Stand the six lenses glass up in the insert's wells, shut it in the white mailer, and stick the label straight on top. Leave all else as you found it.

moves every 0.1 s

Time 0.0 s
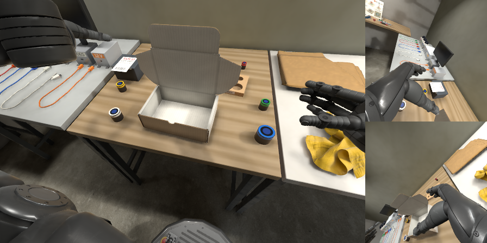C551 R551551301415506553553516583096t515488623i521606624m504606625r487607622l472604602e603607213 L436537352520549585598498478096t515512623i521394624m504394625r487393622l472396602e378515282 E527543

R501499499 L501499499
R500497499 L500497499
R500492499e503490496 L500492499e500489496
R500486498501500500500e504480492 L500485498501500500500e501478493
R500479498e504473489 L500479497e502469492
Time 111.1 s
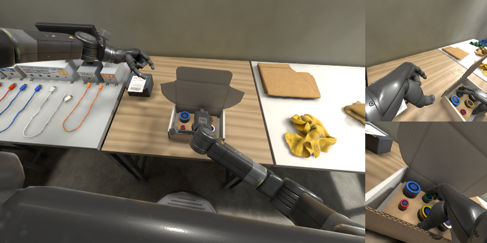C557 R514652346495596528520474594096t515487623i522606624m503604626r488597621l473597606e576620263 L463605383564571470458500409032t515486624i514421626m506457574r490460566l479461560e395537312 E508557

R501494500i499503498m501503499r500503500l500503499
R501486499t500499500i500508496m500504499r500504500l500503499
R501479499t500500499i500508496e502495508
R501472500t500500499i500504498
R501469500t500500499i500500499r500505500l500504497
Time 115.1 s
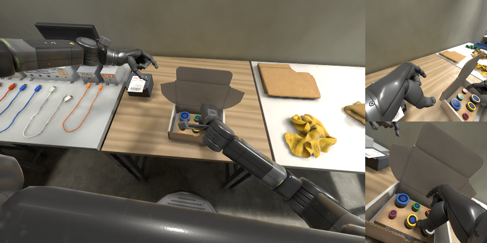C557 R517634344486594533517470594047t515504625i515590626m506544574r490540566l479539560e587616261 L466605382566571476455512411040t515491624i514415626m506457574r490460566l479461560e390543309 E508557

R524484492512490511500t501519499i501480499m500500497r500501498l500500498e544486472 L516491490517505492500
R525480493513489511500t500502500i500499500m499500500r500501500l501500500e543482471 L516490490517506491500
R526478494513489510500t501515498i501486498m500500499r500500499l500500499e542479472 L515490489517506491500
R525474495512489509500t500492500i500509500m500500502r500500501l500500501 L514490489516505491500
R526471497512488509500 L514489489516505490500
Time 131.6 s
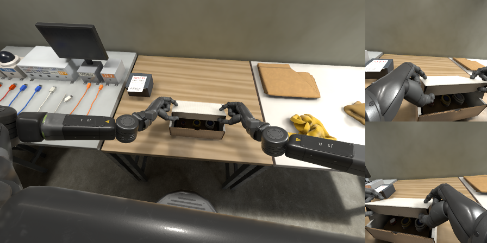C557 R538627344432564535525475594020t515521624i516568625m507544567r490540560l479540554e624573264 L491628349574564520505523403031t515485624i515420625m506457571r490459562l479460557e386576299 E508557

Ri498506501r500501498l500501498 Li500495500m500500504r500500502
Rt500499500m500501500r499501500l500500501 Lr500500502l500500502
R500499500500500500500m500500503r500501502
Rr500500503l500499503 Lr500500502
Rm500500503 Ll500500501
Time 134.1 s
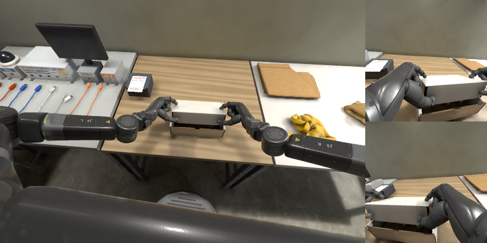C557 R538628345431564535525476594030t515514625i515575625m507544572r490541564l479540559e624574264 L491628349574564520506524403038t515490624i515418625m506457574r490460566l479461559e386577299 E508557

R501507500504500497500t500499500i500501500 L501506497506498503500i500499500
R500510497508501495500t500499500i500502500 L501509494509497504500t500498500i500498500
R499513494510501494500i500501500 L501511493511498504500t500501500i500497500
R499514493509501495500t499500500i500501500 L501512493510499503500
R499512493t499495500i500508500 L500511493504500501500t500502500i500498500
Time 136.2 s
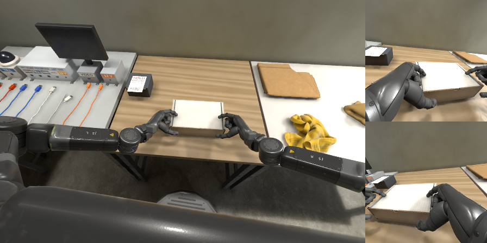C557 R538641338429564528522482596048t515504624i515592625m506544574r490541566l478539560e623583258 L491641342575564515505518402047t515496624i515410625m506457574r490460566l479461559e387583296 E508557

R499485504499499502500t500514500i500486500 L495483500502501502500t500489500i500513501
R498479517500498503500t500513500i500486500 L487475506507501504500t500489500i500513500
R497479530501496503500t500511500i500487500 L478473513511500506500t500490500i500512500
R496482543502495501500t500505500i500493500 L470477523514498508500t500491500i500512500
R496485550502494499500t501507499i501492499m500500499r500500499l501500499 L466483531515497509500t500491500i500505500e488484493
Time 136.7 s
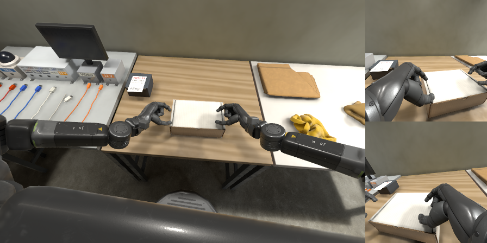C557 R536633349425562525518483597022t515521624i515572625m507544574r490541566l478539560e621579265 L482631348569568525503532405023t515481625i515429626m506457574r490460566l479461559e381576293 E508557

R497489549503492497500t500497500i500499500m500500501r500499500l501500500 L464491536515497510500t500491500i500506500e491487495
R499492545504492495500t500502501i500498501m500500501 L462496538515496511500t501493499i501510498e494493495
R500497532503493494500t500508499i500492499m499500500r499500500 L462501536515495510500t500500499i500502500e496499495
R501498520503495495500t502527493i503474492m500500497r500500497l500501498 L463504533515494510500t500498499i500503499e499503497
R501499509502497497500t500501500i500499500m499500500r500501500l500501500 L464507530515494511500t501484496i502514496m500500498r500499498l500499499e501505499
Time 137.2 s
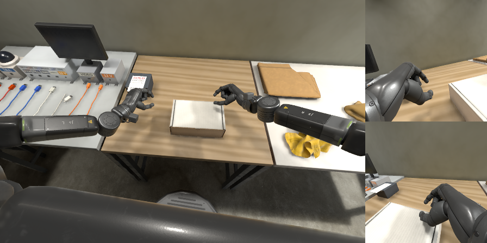C557 R536630369427566518504477597005t516532623i516560623m506543573r490540565l479539559e614575279 L462630367554570548502556417012t515474624i516436625m507457574r490460566l479461559e378572290 E508557

Rt499493502i499509502m500500501r500500501l500500501 L464508527515494511500t500501501i500499501m500500501r500499500l500500501e503506501
L464510524514493511500t500500501i500500501m500500501l500500501
L464512521514493511500t499507502i498490502r500500501l500500501
Rt500498500 L467513516513493510500
L471512511512494509500
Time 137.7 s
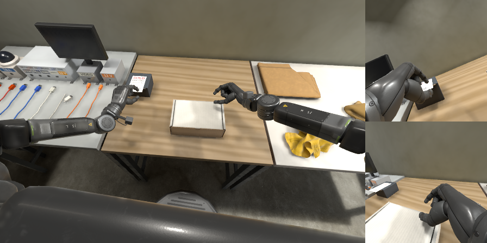C557 R536630370428567518502476597016t515525624i515569625m506543574r490540566l479539560e614575280 L443635381534563570497575434010t515471624i515436625m507457574r490459566l479461560e380577290 E508557

L478510506509495508500
L484507503506496506500
L492503502504498503500
hold
hold
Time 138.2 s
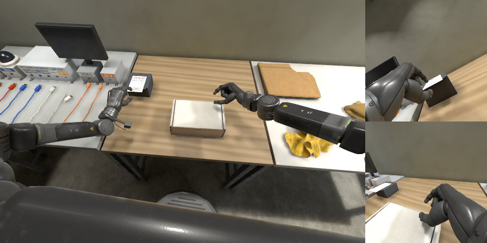C557 R536630370428567518502476597016t515525624i515569625m506543574r490540566l479539560e614575280 L435639384525558578494581442011t515471624i515435625m507457575r490459566l479461560e381580290 E508557

hold
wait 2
L500498498
L500498497
hold
hold
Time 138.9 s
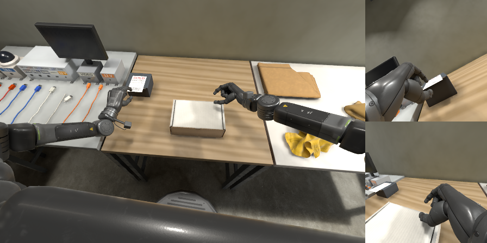C557 R536630370428567518502476597016t515525624i515569625m506543574r490540566l479539560e614575280 L435639383525558578494581442011t515471624i515435625m507457575r490459566l479461560e381580290 E508557

hold
L503501507500499500500
L505504514
L507504517
L506502515t500497500i500502500e511503511
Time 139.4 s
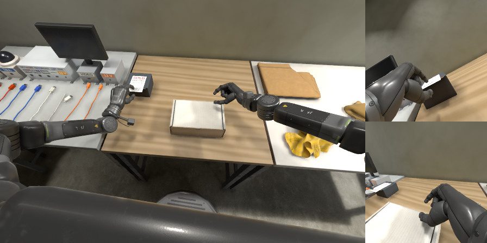C557 R536630370428567518502476597016t515525624i515569625m506543574r490540566l479539560e614575280 L437641389524558578495581442011t515471624i515435625m507457575r490459566l479461560e384582293 E508557

L504501511t500495500i500504500
L502499507t500495500
L501499502t500496500i501504500
L501496500t500496500i501504500
Lt500496500i501504500
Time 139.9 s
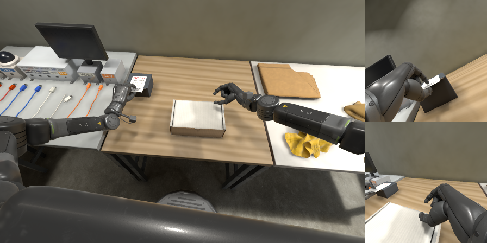C557 R536631369428567518502476597016t515525624i515569625m506543574r490540566l479539560e614575279 L438641392524558578495581442002t515465624i516440625m507457574r490459566l479461560e387583295 E508557

Lt500496500i500504500
Lt500496500i500504500
Lt500496500i500504500
Lt500496500i501505500
Li500501500
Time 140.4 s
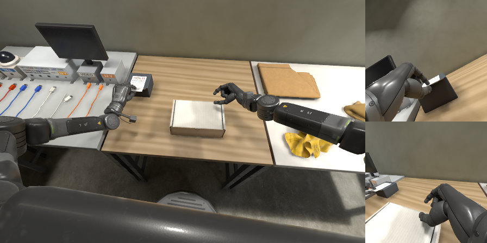C557 R536630370428567518502476597016t515525624i515569625m506543574r490540566l479539560e614575280 L438641392524558578495581442000t515461625i516444626m507457574r490459566l479461560e386582295 E508557

Lt500493497i501508497m500500499r500500499l500500499
L500494500t501487495i502514494m500500497r500500497l500500497
L500485500t502483492i504520491l501500497
L501476498t502485494m500500497r500500497
L502468497t502485494m500500497r500500497l501499497
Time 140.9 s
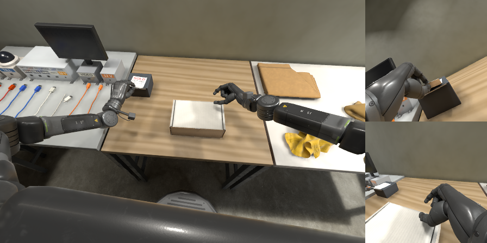C557 R536631369428567518502476597016t515525624i515569625m506543574r490540566l479539560e613575279 L438636391524558578495581441000t516457623i516447625m507457571r490459563l479461557e384580294 E508557

L508469494i503517493m500500497
L519480489503499499500m500500497r500500497
L531487483505498498500m500500497r499500497l500500498e505505504
L542490477506498498500m500500497l500500498e511512507
L546490474506498498500m500500497r500499497l500500498e514515508
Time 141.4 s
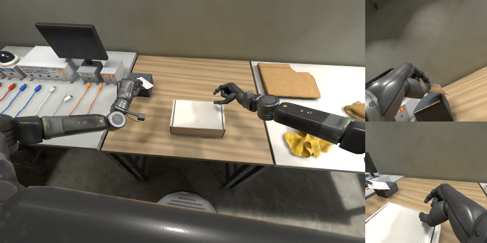C557 R536630370428567518502476597016t515525624i515569625m506543574r490540566l479539560e614575279 L452625384524552582498585447000t514456623i521449625m507457566r490460558l479460553e384579294 E508557

L549490472506498498500e518519508
L548490471506498498500t505487495m500499498l500499498e521521509
L549490471506498498500t507487495m500499498r499499499l500499499e524522509
L548492471506499498500t505488495r499499499e527523509
L548491470505499498500e530524508
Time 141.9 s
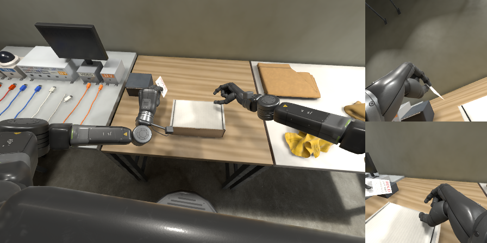C557 R536630370428567518502476597016t515525624i515569625m506543574r490540566l479539560e614575280 L474620371522543587502589455000t511454622i521451624m507456563r490458556l478459551e395590299 E508557

L547494470504499498500e531525506
L547494469504499498500e535525505
L547497468503500498500e538525503
L546499468503500498500e539524501
L545501468e540524498
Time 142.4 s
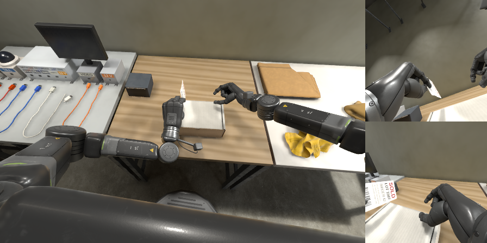C557 R536630369428567518502476597016t515525624i515569625m506543574r490540566l479539560e613575280 L501619353523537590506592461000t509451620i521456622m507455563r490458556l478459551e413602300 E508557

L541502471502500499500e538521496
L533503476e532516495
L524503481e525511496
L514502488
L506501494
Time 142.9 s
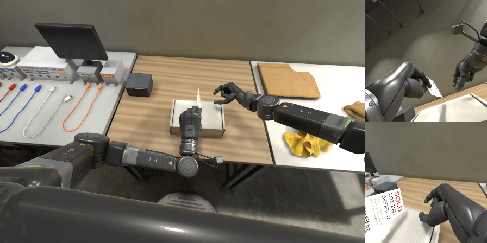C557 R536630370428567518502476597016t515525624i515569625m506543574r490540566l479539560e613575280 L514620344523536591507592462000t509451620i521456622m507455563r490458556l478459551e427610298 E508557

hold
hold
hold
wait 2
L498499500
L497499500
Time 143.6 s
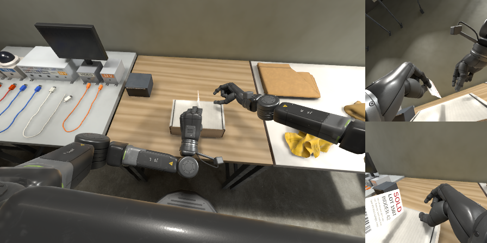C557 R536630370428567518502476597016t515525624i515569625m506543574r490540566l479539560e613575280 L514620344523536591507592462000t509451620i521456622m507455563r490458556l478459551e428610298 E508557

hold
hold
hold
L499499499500498493500t507495499i498504498m500499499r500499499l500499500
L499499499499495486500t507498500i498502499
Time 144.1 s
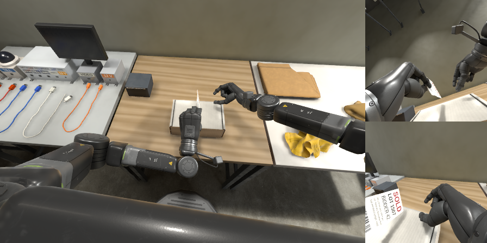C557 R536630370428567518502476597016t515525624i515569625m506543574r490540566l479539560e613575280 L514620344523536591508592462000t509451620i520456622m507455563r490458556l478459551e428611298 E508557

L500500498499494483500t507499501i498500500
L500499499499494483500t508500501i499499500
L499499499499494483500t508500501m500500501
L499499499500494484500t508501501i499499501m500501501r500500501
L499500499500496490500i500498501m500501502l501501501
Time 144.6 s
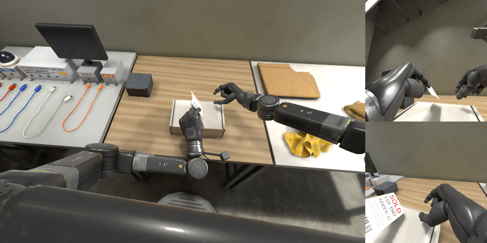C557 R536630370428567518502476597016t515525624i515569625m506543574r490540566l479539560e613575280 L514620344523530593541583463000t507453621i518454623m507455563r490457556l478458551e435616292 E508557

Lr500500502
Lm500500502r500501502l501501501
Lt508501501l500501501
Lm500500502
L499499499500500498500i499497501r500500501l500500501e501503496
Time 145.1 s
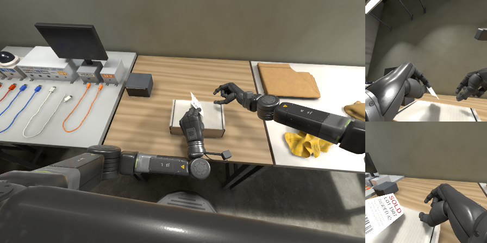C557 R536630370428567518502476597016t515525624i515569625m506543574r490540566l479539560e613575280 L514620344523529593544582463000t507453621i518454623m507455565r490458558l478460553e436617292 E508557

L499499499499498496500e503506491
L500499499497496492500e508509486
L500499499496495489500
L500499499496494487500
L500499500495493485500
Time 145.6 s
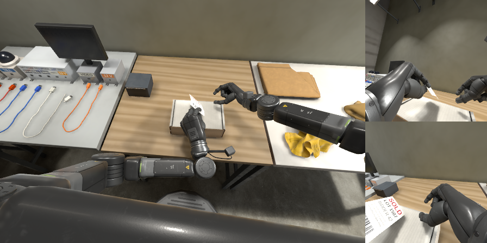C557 R536630370428567518502476597016t515525624i515569625m506543574r490540566l479539560e613575280 L514621344521531593558572463000t507453621i518454623m507455566r490458559l478459553e440620286 E508557

L501499500495492484500e520508485
L501500500495492484500e521510479
L500499499495492484500
L500499499494492484500
L500499500494492483500
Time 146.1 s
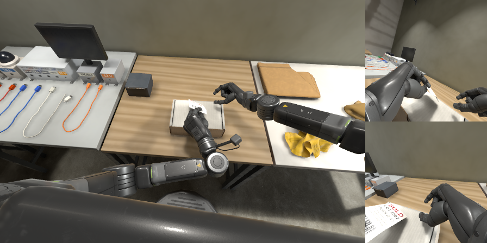C557 R536630370428567518502476597016t515525624i515569625m506543574r490540566l479539560e613575280 L515621344517534592581549467000t507454621i518454623m507455566r490458559l478459553e450623278 E508557

L500500500495492484500e517498499
L500499500495492485500e514495507
L500498500495493486500e511493510
L500499500496495488500e509495509
L500499500497496491500
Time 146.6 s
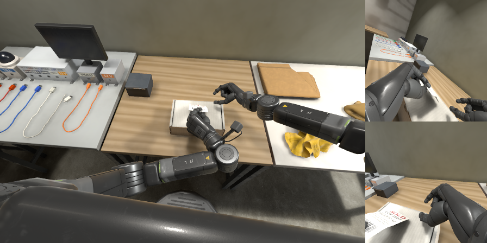C557 R535630370428567518502476597016t515525624i515569625m506543574r490540566l479539560e613575280 L515621345515538591594523475000t507454621i518454623m507455566r490458559l478459553e457622280 E508557

L500499499498497495500e505497504
hold
hold
hold
hold
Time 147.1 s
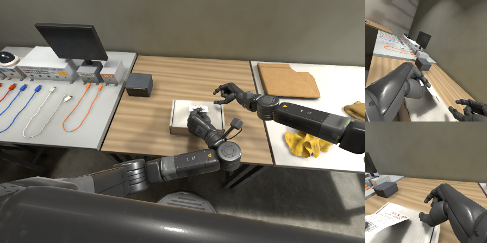C557 R536630370428567518502476597016t515525624i515569625m506543574r490540566l479539560e613575280 L515621345514539591596518477000t507454621i518454623m507455566r490458559l478459553e458621281 E508557

R491499500 L499504499503500499500e499500502
R483500501 L499509498506499499500e499499503
R474501501 L499513499508499499500e500498505
R471502502 L500514499509498499500e502499502
R474503501 L499513499507499499500e503500498
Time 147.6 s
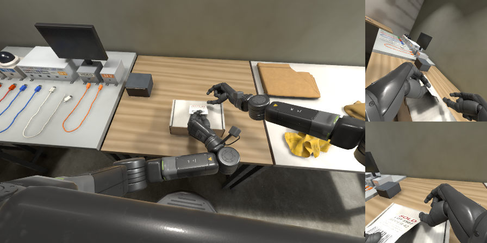C557 R527631370428567518502476597016t515525624i515569625m506543574r490540566l479539560e608576284 L516626345513529595596519480000t507454621i518454623m507455566r490458559l478459553e458620283 E508557

R480503501 L500511498505499499500e503501496
R486502500 L500510498
R489504500 L500512498
R490504500 L499511499
R491504500 L498510500
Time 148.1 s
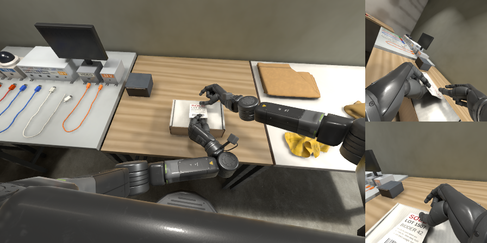C557 R519634371428567518502476597016t515525624i515569625m506543574r490540566l479539560e604578288 L516632344513525596596519482000t507454621i518454623m507455566r490458559l478459553e459621281 E508557

R492505500 L498506500
R493506500
R496504500
hold
R499499499
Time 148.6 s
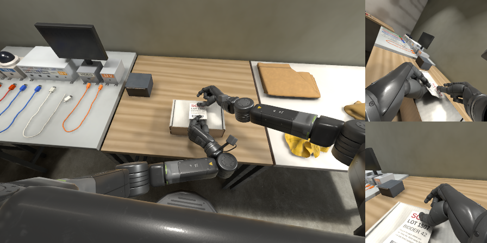C557 R517636371428567518503476597016t515525624i515569625m506543574r490540566l479539560e602580288 L516634344513525596596519482000t507454621i518454623m507455566r490458559l478459553e459621280 E508557

hold
hold
L499499499
R498499499
hold
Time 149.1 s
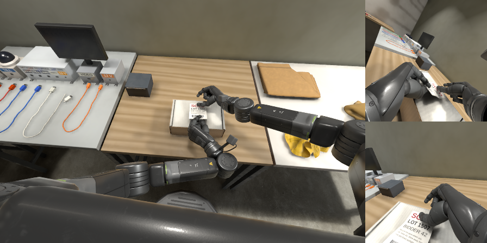C557 R517636371428567518502476597016t515525624i515569625m506543574r490540566l479539560e602580288 L516634344513525596596519482000t507454621i518454623m507455566r490458559l478459553e459621280 E508557

R497499499
hold
hold
R499498500
hold
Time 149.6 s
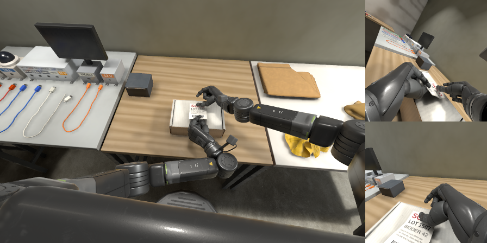C557 R517636371428567518502476597016t515525624i515569625m506543574r490540566l479539560e602580288 L516634344513525596596519482000t507454621i518454623m507455566r490458559l478459553e459621280 E508557

R499500499501501499500
R500503499
R500504499
R500504499
Rt498499500
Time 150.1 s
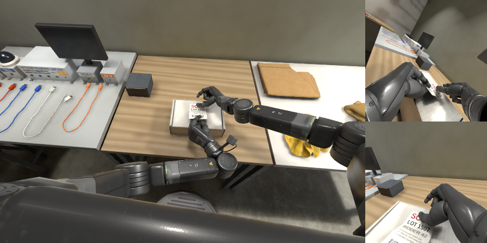C557 R517637372428567519503475597016t517525624i515569625m506543574r490540566l479539560e602582288 L516634344513525596596519482000t507454621i518454623m507455566r490458559l478459553e459621280 E508557

hold
hold
Rt496498501
Rt495497501
hold
hold
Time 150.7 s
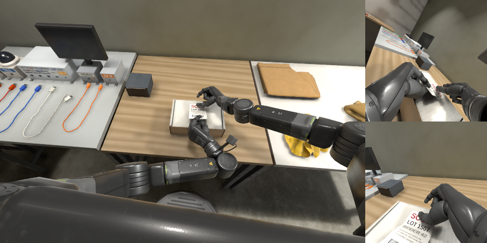C557 R517637372428567519503476597016t517525625i515569625m506543574r490540566l479539560e602581288 L516634344513525596596519482000t507454621i518454623m507455566r490458559l478459553e459621280 E508557

Rt494497500 L499499499500502506500
L499499499501504511500
Rt493497500 L499499500501506515500
Rt493496500 L499499500501507517500
L499499500501508519500e487504496
